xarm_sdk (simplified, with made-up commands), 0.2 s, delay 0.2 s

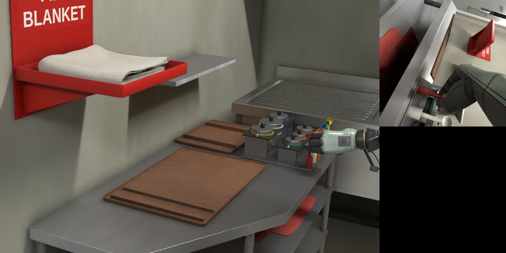R 562 199 78, 82 46 -33, -45 89 10, 0, tips 20 44 149, 22 66 151, 8 54 76, -13 51 68. Base. Camera -1286 713 716, 95 -5 -30, -3 -100 5
arm.set_servo_cartesian([561.5, 199.3, 78.2, 162.4, 69.7, -169.5])
arm.set_gripper_position(0)
arm.move_thumb(20.3, 43.6, 148.6)
arm.move_index(22.1, 65.9, 150.5)
arm.move_middle(8.0, 53.9, 76.0)
arm.move_ring(-13.3, 50.8, 68.0)
base.move(0.0, 0.0, 0.0)

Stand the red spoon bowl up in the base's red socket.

arm.set_servo_cartesian([561.5, 199.3, 76.1, 162.5, 69.6, -169.4])
arm.move_thumb(20.3, 47.6, 147.6)
arm.move_index(22.1, 61.9, 149.5)
arm.move_middle(8.0, 53.9, 75.9)
arm.move_ring(-13.3, 50.8, 67.9)
base.move(-0.2, -0.1, 0.0)
